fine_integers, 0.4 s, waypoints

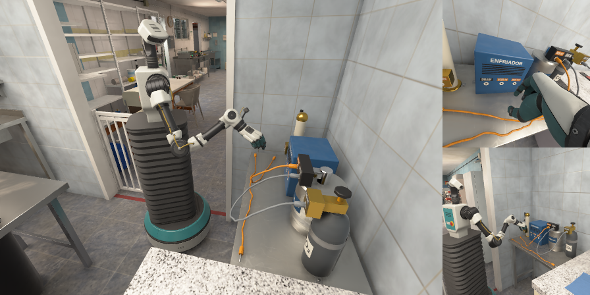R 502 -432 203, 38 3 -93, 52 -83 18, 14, tips 15 26 124, 15 68 125, 7 43 74, -10 40 66, -21 39 60. Base. Camera 101 -1275 711, 19 85 -49, 97 -23 -1
50159,-43209,20340,28762,8780,5788,1449,1538,2607,12447,1516,6801,12532,666,4310,7385,-963,4005,6637,-2133,3936,5970,0,0,0

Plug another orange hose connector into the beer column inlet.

54326,-31592,12057,29013,15359,7889,1429,1531,2616,12448,1546,6760,12543,661,4323,7366,-968,4004,6646,-2114,3941,5889,-11,13,-4
